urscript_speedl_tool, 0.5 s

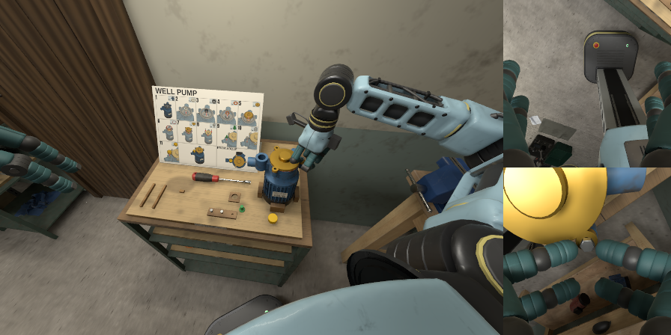R 159 382 348, 0 100 0, 70 0 72, 12, tips 19 -14 109, 19 14 109, -19 14 108, -19 -14 108. L -306 186 124, 0 100 0, 91 0 41, 112, tips 19 66 131, 19 -66 131, -19 -66 131, -19 66 131. Base. Head -24 49. Camera 1392, 0 75 66, 100 0 0

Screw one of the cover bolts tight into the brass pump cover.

speedl(in_tool([0.015, 0.031, -0.002, 0.00, 0.00, -1.94]), a=5) # right
rq_move(228) # right
set_thumb([0.000, 0.000, 0.000]) # right
set_index([0.000, 0.000, 0.000]) # right
set_middle([0.000, 0.000, 0.002]) # right
set_ring([0.000, 0.000, 0.002]) # right
speedl(in_tool([0.000, 0.000, 0.000, 0.00, 0.00, 0.00]), a=5) # left
rq_move(0) # left
set_thumb([0.000, 0.000, 0.000]) # left
set_index([0.000, 0.000, 0.000]) # left
set_middle([0.000, 0.000, 0.000]) # left
set_ring([0.000, 0.000, 0.000]) # left
set_base([0.000, 0.000, 0.000])
set_head([0.00, 0.00])
